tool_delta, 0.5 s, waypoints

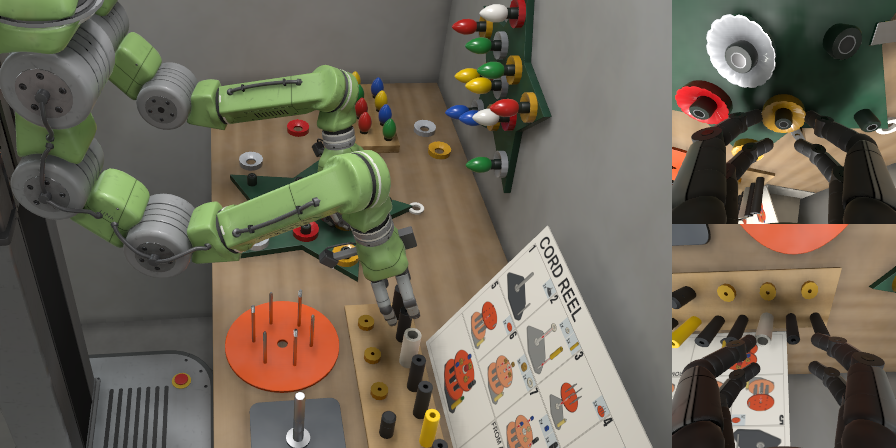R 150 907 832, 34 94 4, -12 0 99, 61, tips 18 -38 147, 18 38 147, -18 38 147, -18 -38 146. L 86 1002 1119, 19 94 -28, 83 0 56, 44, tips 18 29 147, 18 -31 147, -18 -20 145, -18 21 145. Base. Camera 1879, 4 67 74, 100 -6 0

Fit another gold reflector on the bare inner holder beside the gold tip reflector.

R500500500500500500501t500500500i500500500m500500500r500500500 L506503480500500500514t500509499i500491500m500486501r500513501 B500500500
